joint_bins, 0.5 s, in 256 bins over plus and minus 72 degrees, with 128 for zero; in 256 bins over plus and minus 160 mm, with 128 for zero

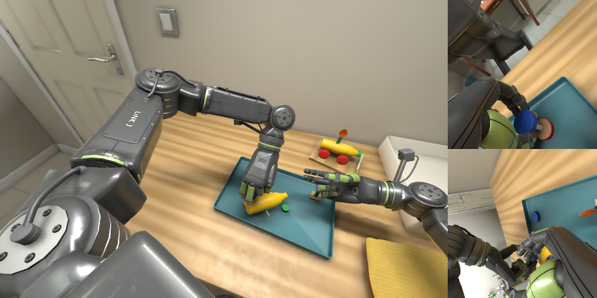R joints 60 25 -68 69 143 -67 53, 464 42 969, -61 72 34, 33 62 -71, 50, tips 15 14 124, 24 79 125, 6 79 126, -10 40 66, -22 39 60. L joints 95 38 -108 92 127 -93 -122, 379 175 879, -2 -3 -100, 99 17 -2, 29, tips 15 -26 124, 23 -69 125, 5 -70 124, -11 -43 56, -22 -42 51. Torso joints 374. Base. Camera 85 50 1347, 57 44 -69, 61 -79 0

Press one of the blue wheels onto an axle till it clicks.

128 129 128 129 128 129 128 132 128 128 128 128 128 128 128 128 128 128 128 128 128 128 128 131 129 130 131 130 125 131 39 128 128 128 128 128 128 128 128 128 128 128 128 128 128 128 128 128 128 128
